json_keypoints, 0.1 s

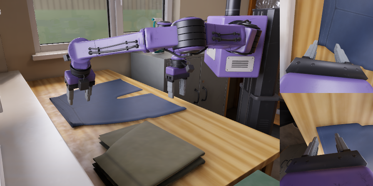R 292 158 860, 0 -1 -100, 78 63 0, 55. L 668 333 894, 26 -32 -91, -78 -63 0, 56. Base. Camera 354 1099 1188, 10 -94 -33, -99 -10 -2
{"right": {"points": [291.6, 159.2, 980.4, 262.8, 134.8, 860.5, 321.0, 182.2, 860.4]}, "left": {"points": [637.3, 371.0, 1004.1, 638.7, 309.2, 894.5, 697.5, 357.0, 894.5]}, "base": [0.0, 0.0, 0.000]}

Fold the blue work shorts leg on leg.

{"right": {"points": [286.9, 164.4, 949.3, 258.2, 140.2, 829.3, 316.4, 187.6, 829.3]}, "left": {"points": [634.4, 374.6, 949.6, 641.1, 306.8, 843.7, 699.9, 354.7, 844.0]}, "base": [-0.1, 0.0, 0.000]}
